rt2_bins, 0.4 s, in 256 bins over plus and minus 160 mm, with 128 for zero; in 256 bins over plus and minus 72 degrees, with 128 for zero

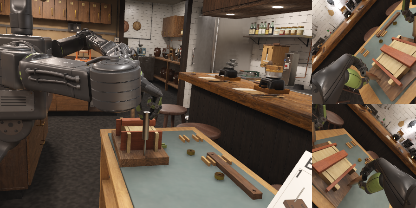R 411 -124 186, 3 3 -100, 97 23 3, 14, tips 15 32 124, 24 62 125, 6 59 125, -10 43 56, -22 41 51. L 418 136 186, 1 0 -100, -96 29 -1, 14, tips 14 -33 124, 23 -63 125, 6 -61 125, -10 -43 56, -22 -42 51. Base. Camera 179 -949 422, 29 93 -22, 96 -29 7

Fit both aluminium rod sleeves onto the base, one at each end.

0 128 128 89 128 128 128 253 128 128 128 128 128 128 128 128 128 128 128 128 128 128 128 128 128 90 128 128 128 254 128 128 128 128 128 128 128 128 128 128 128 128 128 128 128 128 128 128
